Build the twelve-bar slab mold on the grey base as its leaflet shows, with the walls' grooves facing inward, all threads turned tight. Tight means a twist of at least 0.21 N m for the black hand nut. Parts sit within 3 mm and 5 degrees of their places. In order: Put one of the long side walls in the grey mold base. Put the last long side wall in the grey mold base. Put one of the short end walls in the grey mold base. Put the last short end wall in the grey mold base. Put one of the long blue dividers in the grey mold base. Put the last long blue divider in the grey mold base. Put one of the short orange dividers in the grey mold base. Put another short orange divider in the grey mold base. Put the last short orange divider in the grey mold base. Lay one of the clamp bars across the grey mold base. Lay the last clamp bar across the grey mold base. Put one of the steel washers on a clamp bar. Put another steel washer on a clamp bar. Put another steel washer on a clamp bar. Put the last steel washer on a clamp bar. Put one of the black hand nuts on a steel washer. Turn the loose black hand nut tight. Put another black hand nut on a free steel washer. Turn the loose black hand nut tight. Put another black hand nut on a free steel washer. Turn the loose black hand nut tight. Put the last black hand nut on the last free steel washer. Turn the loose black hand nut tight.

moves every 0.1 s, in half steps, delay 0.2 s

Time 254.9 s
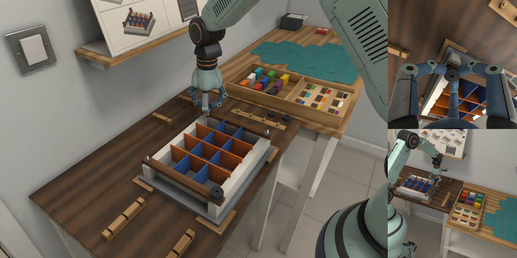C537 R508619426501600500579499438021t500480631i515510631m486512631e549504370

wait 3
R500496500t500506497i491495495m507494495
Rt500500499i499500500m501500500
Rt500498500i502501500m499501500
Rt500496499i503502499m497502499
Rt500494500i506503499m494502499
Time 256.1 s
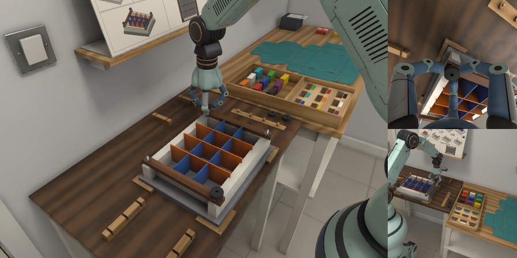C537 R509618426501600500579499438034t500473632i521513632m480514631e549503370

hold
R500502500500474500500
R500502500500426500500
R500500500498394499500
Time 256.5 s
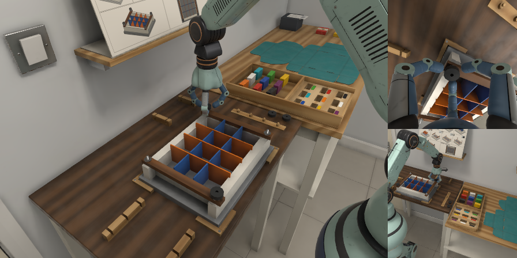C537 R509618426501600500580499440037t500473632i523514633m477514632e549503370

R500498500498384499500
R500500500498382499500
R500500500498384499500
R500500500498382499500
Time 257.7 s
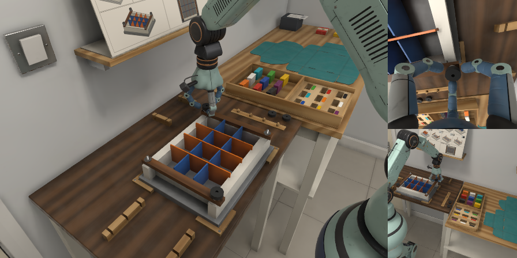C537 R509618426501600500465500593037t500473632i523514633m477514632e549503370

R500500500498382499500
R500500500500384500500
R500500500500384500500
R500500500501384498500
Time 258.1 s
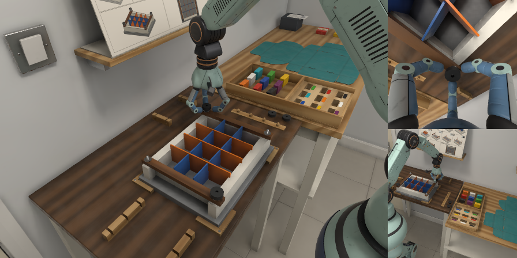C537 R509618426501600500405501532037t500473632i523514633m477514632e549504370

R500500500499384497500
R498500499498384499500
R500500500498384499500
R500500500500384500500
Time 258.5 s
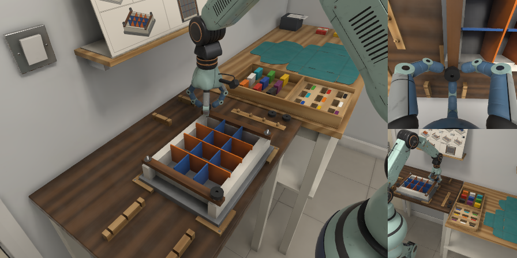C537 R509618426502600500416501446037t500473632i523514633m477514632e549503370

R500500500500382500500
R500500500500382500500
R500500500498384499500
R500500500499410497500
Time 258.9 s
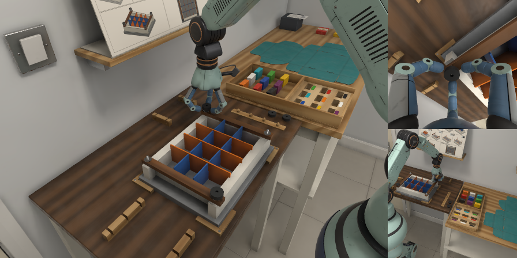C537 R508618426501600500489500401037t500473632i523514633m477514632e549503370

R500500500500458500500
hold
hold
hold
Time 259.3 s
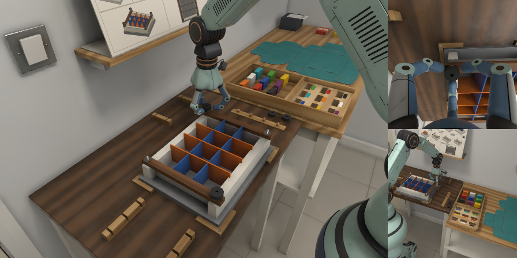C537 R508618426501600500540499408037t500473632i523514633m477514632e549503370

hold
R500502500
hold
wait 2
Rt500506500i496497500m503497500
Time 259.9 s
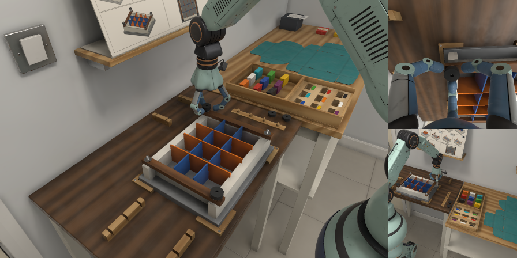C537 R508619426501600500539499408037t500473632i523514633m477514632e549503370

hold
Ri496497500m504498500
Rt500500501i496497500m504498500
Rt500497500i496498500m504498500
Ri500500499m504498501
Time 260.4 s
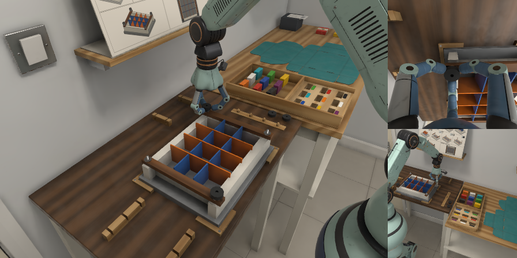C537 R508619426501600500539500408028t500478633i519511633m480511632e549503370

Ri501500500m504498501
Rt500505498i494497496m504497497
Rt500513493i484491489m514492489
Rt500519489i476486481m521488481
Rt500514492i480489485m518490485
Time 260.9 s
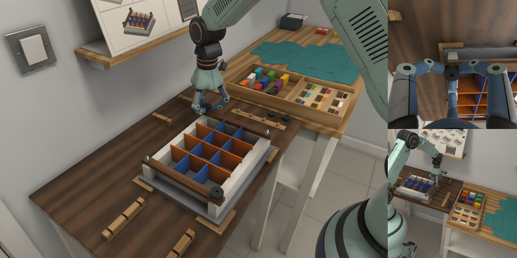C537 R508619426501600500539499408027t500476632i519510633m484510633e549503370

Rt500512494i484489488m515491488
R500498500500526500500
R500498500500572500500
R499498502502604501500t500512493m515490488
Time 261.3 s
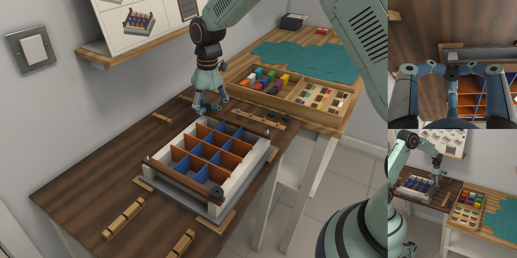C537 R508619426501600500539500408022t500480631i515510631m485509631e549504370

R499500502502614501500t500513492i482489487m516489487
R502498501500620500500t500514491i480488484m518488485
R502498501500618500500t500516489i478487481m520487482
R502500501500616500500t500517488i478486480m521486481
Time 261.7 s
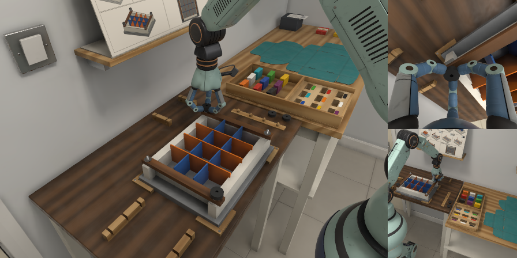C537 R508619426501600501472501404022t500480632i516509631m485510631e549503370

R502498501501618503500
R503498499501616503500i478486481
R503498499500618500500
R503498499500618500500
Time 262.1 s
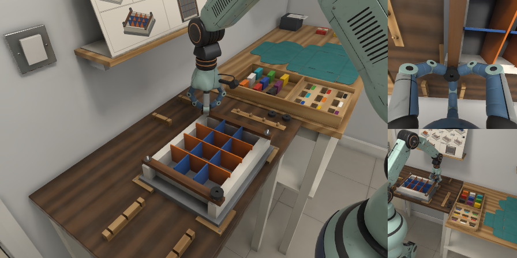C537 R508619426501600500408501461021t500480631i515510631m485510631e548504370

R503498499502618501500
R504498497502618501500
R504498497501616503500
R502498496501616503500
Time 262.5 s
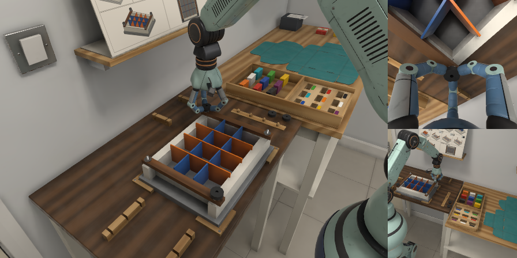C537 R508619426502600500412502548021t500480631i515510631m485510631e548504370

R502498496502618501500
R502498496500616500500
R502498496502616501500
R502498496502618501500
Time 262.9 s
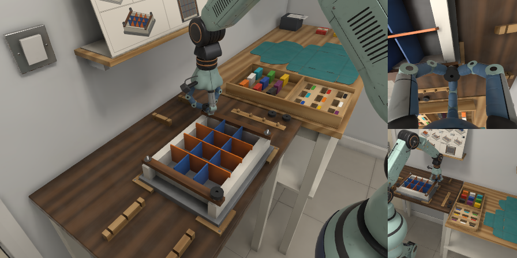C537 R508619426501600500482500598021t500480631i515510631m485510631e548504370

R500498496502616501500
R500498496502616501500
R499498497502618501500
R499498497502616501500
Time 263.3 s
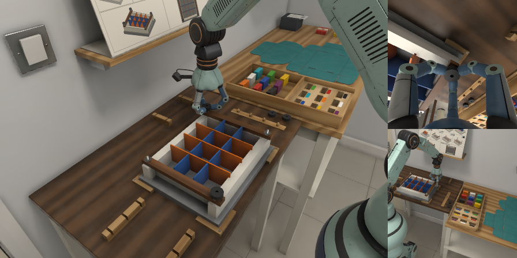C537 R509619426501600500565499576021t500480631i515510631m485510631e549504370

R499498497502616501500
R499498497502616501500
R498498499500616500500
R498498499500590500500t500516489m520485482
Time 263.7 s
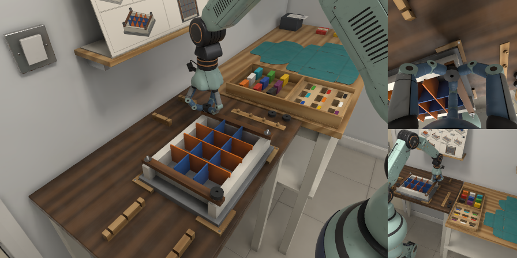C537 R509619426501600500600499497021t500480631i515510631m485510631e549504370

R498498499502544501500
hold
R500498500500502500500
hold
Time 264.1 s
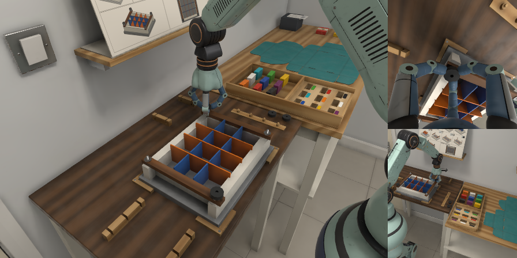C537 R509619426501600500579499439021t500480631i515510631m485510631e549504370

Rt500515490i479486482m518486484
Rt500511493i484489487m514488489
Ri484489488m513489490
R498496499t500512492i483489486m514488488
Rt500515491i481488484m517487486
Rt500517489i478487481m519486483
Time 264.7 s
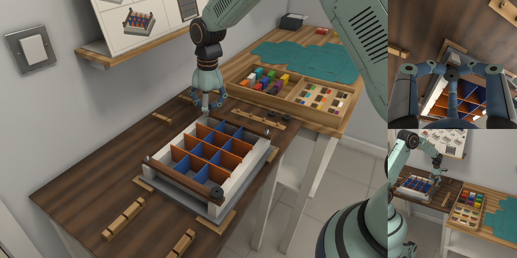C537 R509619426501600500579499438022t500479631i516510631m485509631e549504370

Ri478486480m520486482
Rt500517488
Rt500513492i482489486m516489488
Rt500505497i493496496m506496496
Rt500499500i501500500m499500500
Rt500497500i502501500m497501500
Rt500495500i503502499m496502499
Rt500494501i505503500m493503500
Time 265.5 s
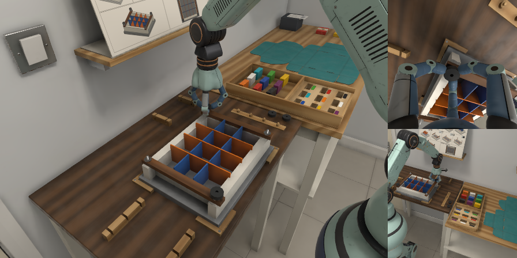C537 R509619426501600500579499438025t500478632i517511632m484510632e549503370

Rt500497501i506503500
Ri504502501
R500500500500492500500i502500500
R500500500498450499500i500499500
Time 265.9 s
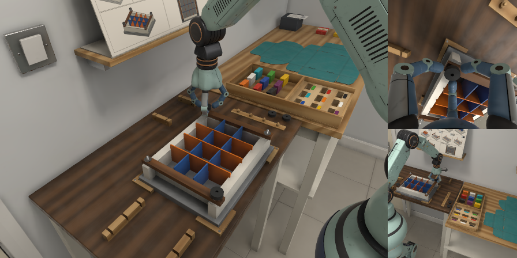C537 R508619426501600500579499438037t500473632i522514632m478513632e549503370

R500500500498406499500
R502500501500388500500
R502500501500384500500
R500500500498382499500
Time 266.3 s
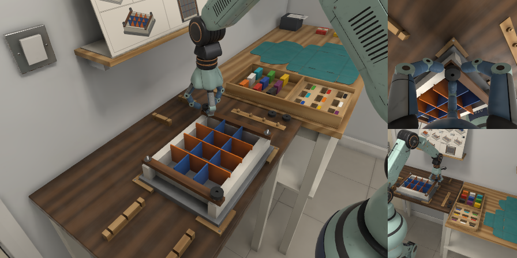C537 R508619426501600500598499481037t500473632i523513632m477514632e549504370

R500500500498382499500
R500500500498382499500
R500500500500382500500
R500500500500384500500
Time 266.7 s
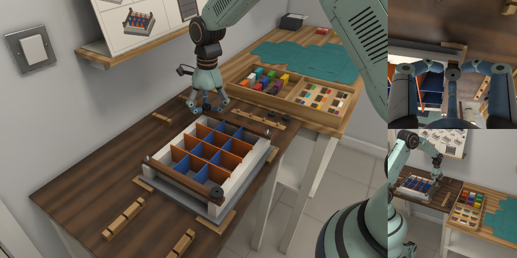C537 R509619426501600500576499565037t500473632i523513632m477514632e549504370

R500500500498386499500
R500500500498384499500
R500500500500384500500
R500500500500384500500
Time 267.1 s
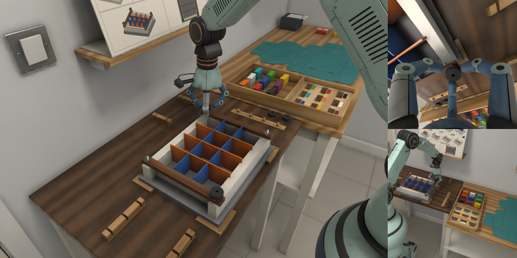C537 R509619426501600500498500600037t500473632i523513632m477514632e549504370

R500500500499384497500
R500500500499382497500
R500500500498382499500
R500500500498386499500
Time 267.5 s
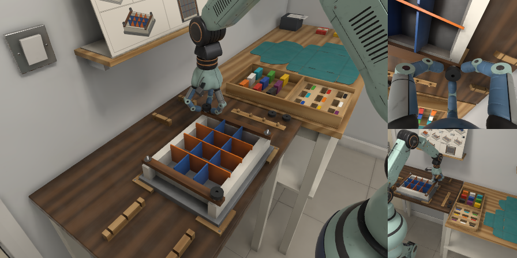C537 R509619426502600500421501561037t500473632i523513632m477514632e549503370

R500500500500382500500
R498500499500384500500
R500500500498384499500
R500500500499384497500
